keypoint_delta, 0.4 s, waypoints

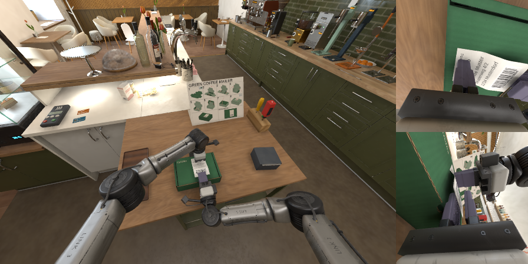R 19 626 267, -22 -1 98, 0 -100 0, 13. L 1 633 366, 0 100 0, 22 0 -98, 0. Base. Head -4 49. Camera 1618, 0 75 66, 100 0 0

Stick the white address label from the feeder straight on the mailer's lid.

R528495462498544498498463500 L499508499500500500500500500 B500500500
